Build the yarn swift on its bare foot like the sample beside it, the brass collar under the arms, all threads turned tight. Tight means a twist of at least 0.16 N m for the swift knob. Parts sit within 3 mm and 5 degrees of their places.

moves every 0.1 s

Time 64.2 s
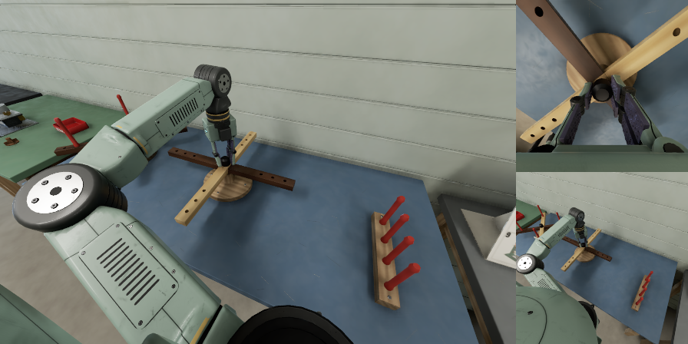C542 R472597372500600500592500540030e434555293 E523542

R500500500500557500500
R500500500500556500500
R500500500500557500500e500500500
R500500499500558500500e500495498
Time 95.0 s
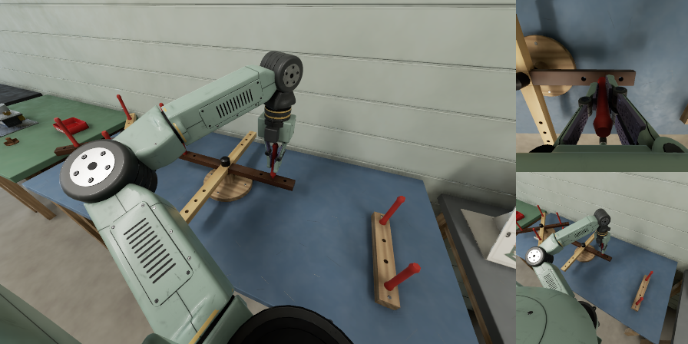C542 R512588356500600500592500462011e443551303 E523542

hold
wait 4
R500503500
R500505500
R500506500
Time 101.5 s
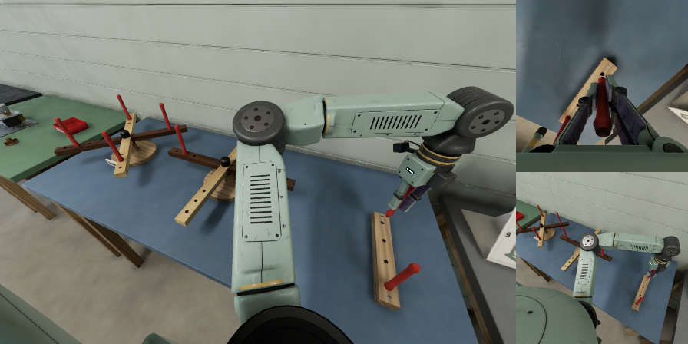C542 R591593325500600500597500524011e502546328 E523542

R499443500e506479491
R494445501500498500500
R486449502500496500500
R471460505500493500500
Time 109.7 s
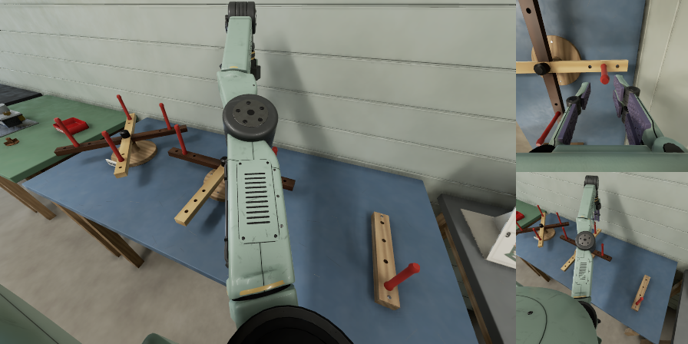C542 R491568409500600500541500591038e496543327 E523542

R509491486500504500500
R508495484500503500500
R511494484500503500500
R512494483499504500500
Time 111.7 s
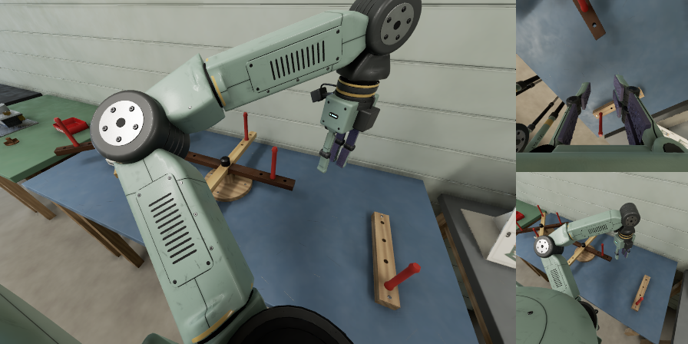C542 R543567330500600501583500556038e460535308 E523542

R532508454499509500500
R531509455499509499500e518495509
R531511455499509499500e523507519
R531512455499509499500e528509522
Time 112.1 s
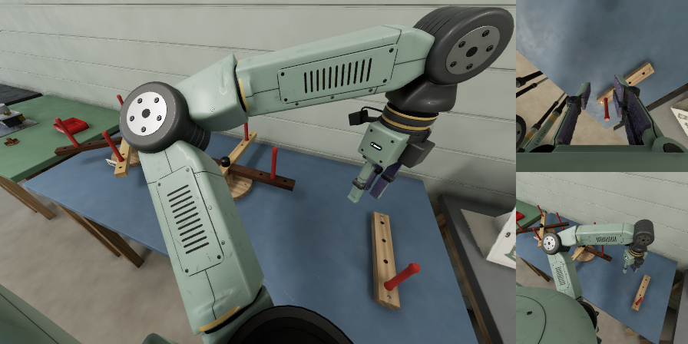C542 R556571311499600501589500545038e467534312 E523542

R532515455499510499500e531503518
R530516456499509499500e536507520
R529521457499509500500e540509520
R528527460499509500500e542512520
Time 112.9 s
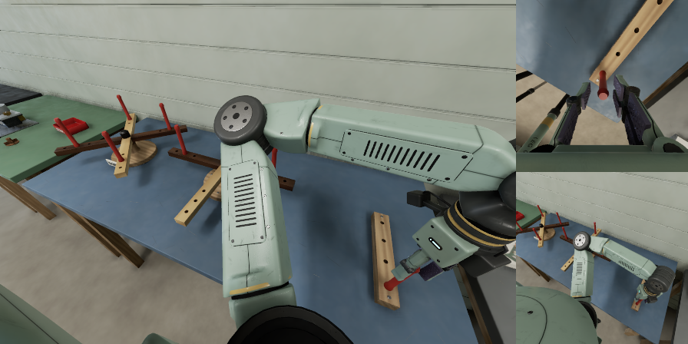C542 R573597284500600500597500524038e495544327 E523542

R501542500
R500529501500500500469
R499515500
R500507500
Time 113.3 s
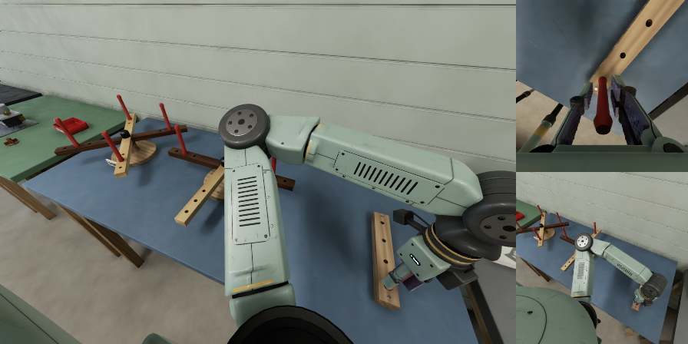C542 R573608284499600500597501524026e495549329 E523542

hold
hold
R500500500
hold
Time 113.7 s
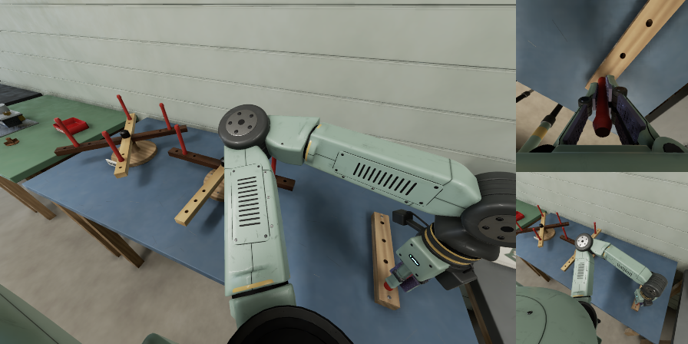C542 R574608284500600500597500524011e495549329 E523542

hold
R500500500500500500496
hold
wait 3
R500490500
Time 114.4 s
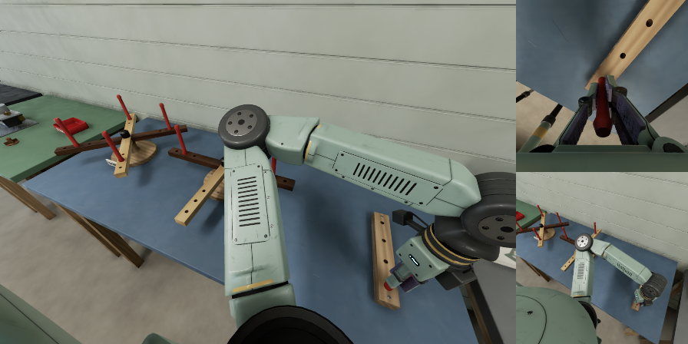C542 R574608284500600500597500524011e495549329 E523542

R498479501500499500500
R490470504500496500500e485492495
R479467509500493500500e473494492
R466469514500491500500e458498489
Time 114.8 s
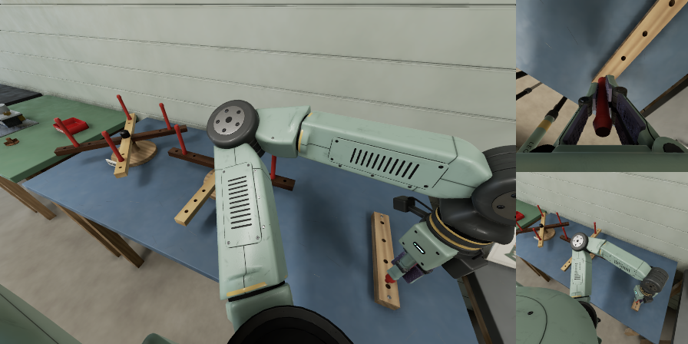C542 R569597286500600500596500529011e489546326 E523542

R458474517500490500500e450502486
R452478520500489501500e444507483
R450481521500489501500e445512480
R450485521499489501500e443507471
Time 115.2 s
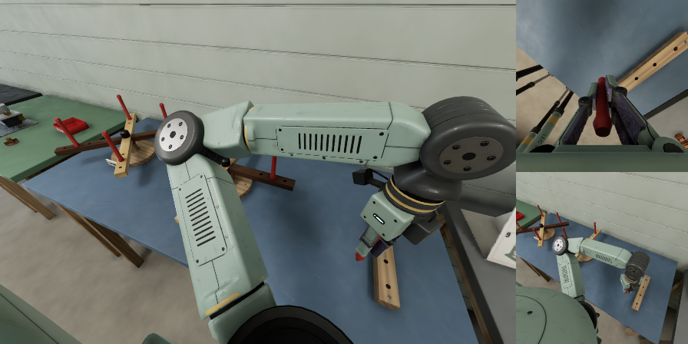C542 R551587293501600500590499543011e467549320 E523542

R449486521500489501500e441498460
R448487521500489501500e443492450
R448489521500489501500e449497450
R448490522500489501500e456497447
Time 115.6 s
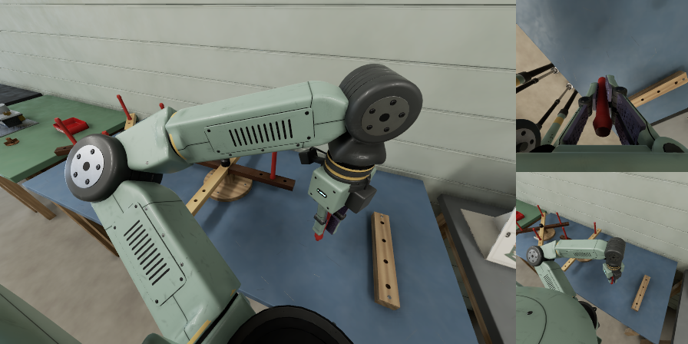C542 R530582302501600500582499557011e443548301 E523542

R449490522500489501500e462494445
R448490522500489501500e468493443
R449491521500490501500e476490445
R448492522500489501500e481495452
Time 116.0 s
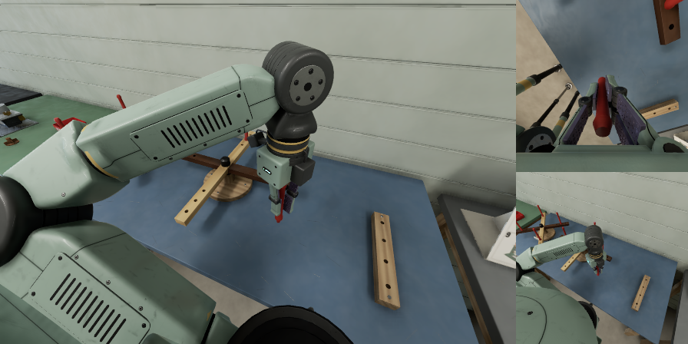C542 R509578311501600499573500569011e430546279 E523542

R448493521501489501500e487493455
R448494521501489501500e490497462
R447495522501489501500e494494465
R449497522500489501500e497492471
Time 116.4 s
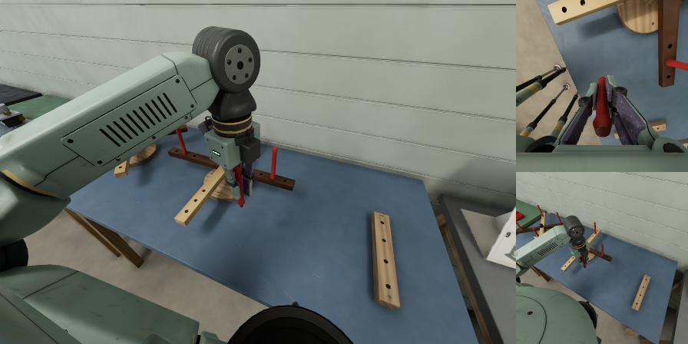C542 R490575319501600500563500578011e425545262 E523542

R448498523500489501500e498496479
R449501522501489501500
R450505522501489500500
R456513519500489500500
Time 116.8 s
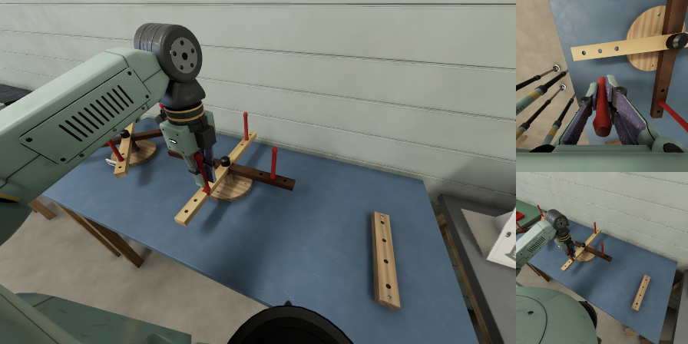C542 R466575329501600500548500588011e423545255 E523542

R465520515500490501500
R480524509500493501500
R493522504e498503495
R500514501
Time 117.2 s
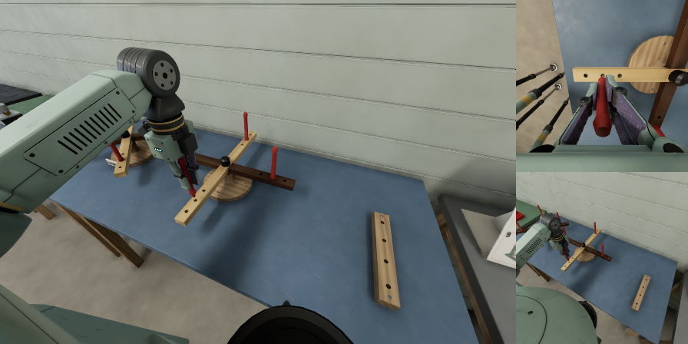C542 R456584333500600499538500592011e422549254 E523542

R501505500
hold
hold
hold
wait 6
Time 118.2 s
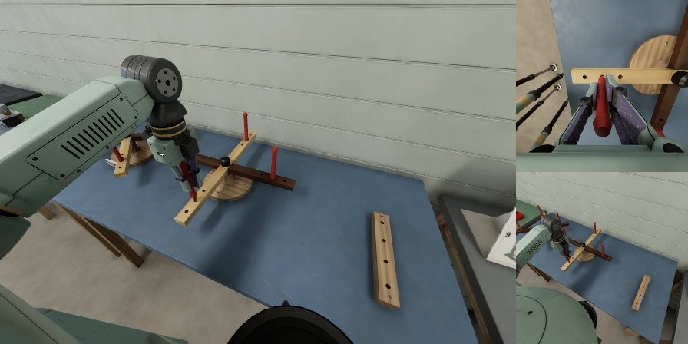C542 R456585333500600500539500592011e422549253 E523542

R500502501
R499504501
R500505501
R500505500
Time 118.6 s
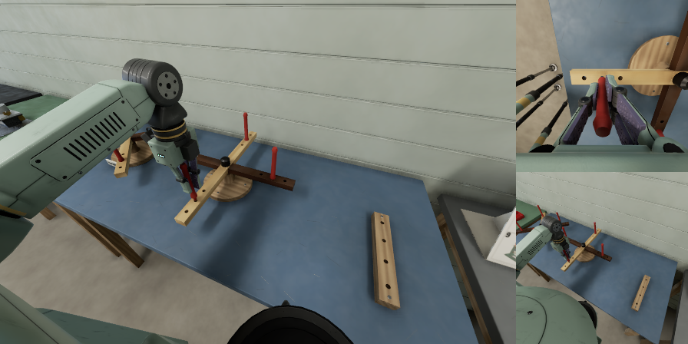C542 R456586333500600499539500592011e422549253 E523542

R500504500
R500504500
R500502500
hold
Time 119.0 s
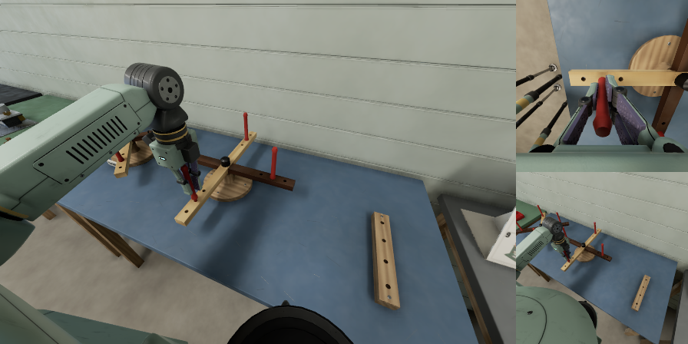C542 R456588333500600500539500592011e421550253 E523542

hold
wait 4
R500503500
R500505500
R500506500
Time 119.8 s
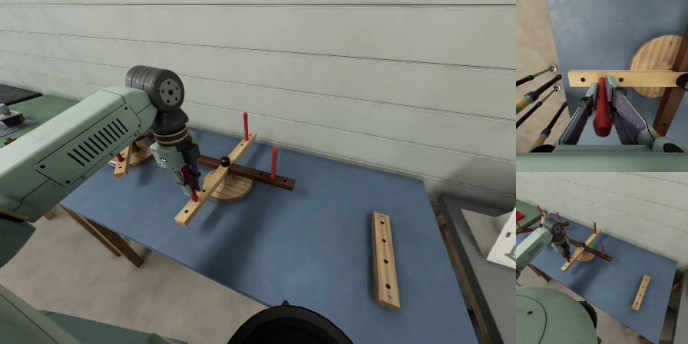C542 R456589333500600500539500592011e421550253 E523542

R500506500
hold
R500502500500500500527
hold
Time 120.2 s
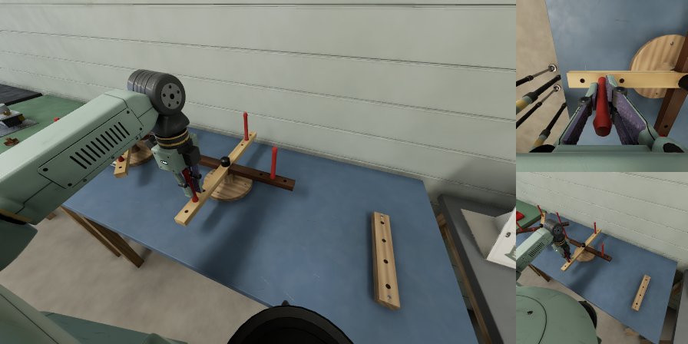C542 R456591333500600500539500592014e421551253 E523542

hold
hold
hold
hold
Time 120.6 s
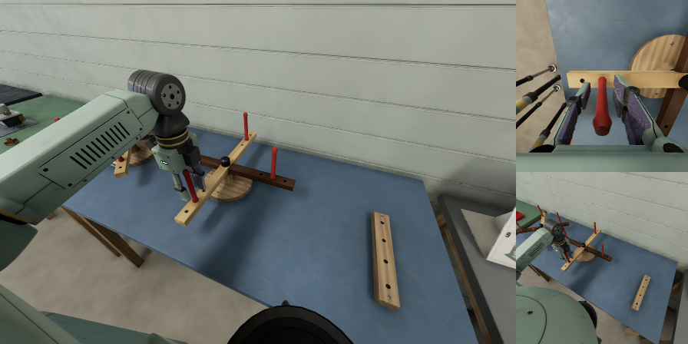C542 R456591333500600500539500592038e421551253 E523542

hold
hold
R500490500
R500478500
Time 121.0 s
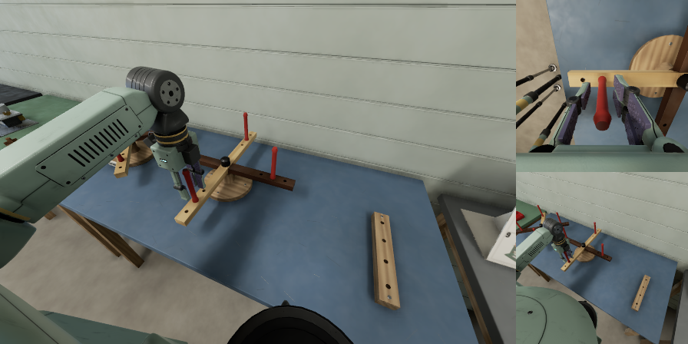C542 R456588333500600500539500592038e421551253 E523542

R500463500
R500453500e507483507
R503453499e505490510
R508462497e505492511
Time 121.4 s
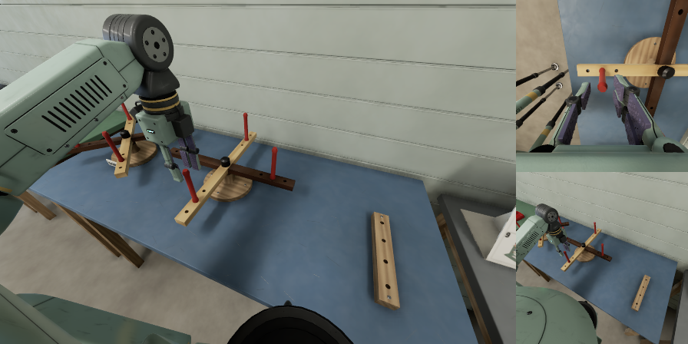C542 R457570333501600500539500592038e424545256 E523542

R522474491e504496511
R537484485e503497509
R547491480e503497510
R548494480e503498513
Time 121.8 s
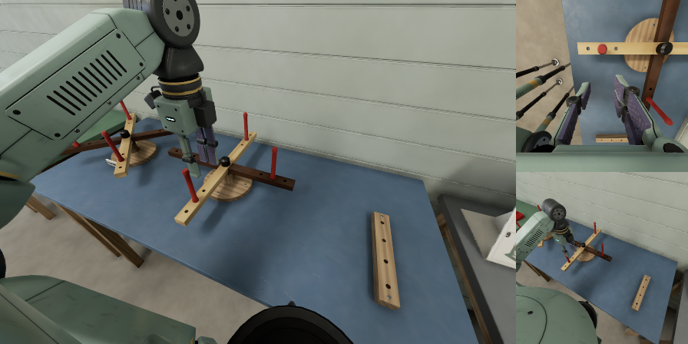C542 R472564326500600500539500592038e425543260 E523542

R538495484500500500500e503499513
R527495489e502502514
R513497494e501503509
R505499498
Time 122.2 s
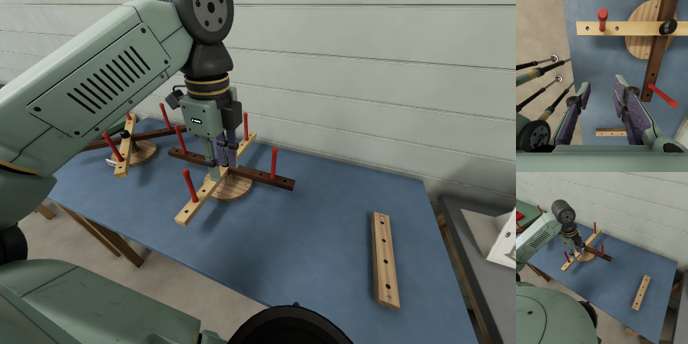C542 R481562322500600500539500592038e426543264 E523542

hold
hold
hold
hold
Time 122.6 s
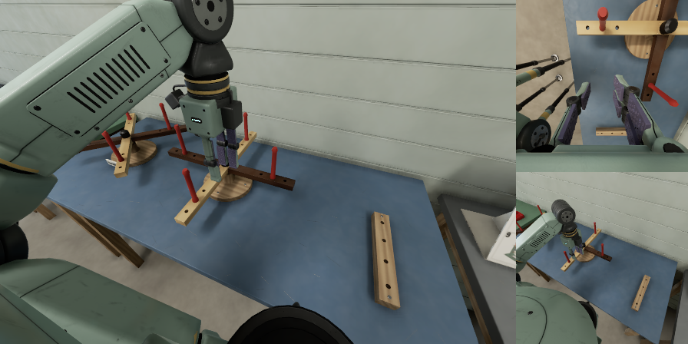C542 R481562322500600500539500592038e426543265 E523542

hold
hold
hold
hold
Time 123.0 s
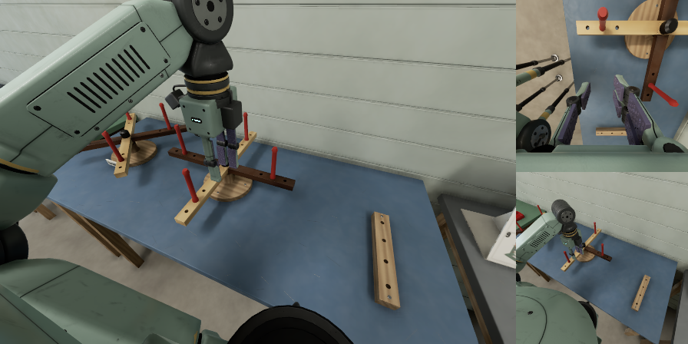C542 R481562322500600500539500592038e426543265 E523542

done
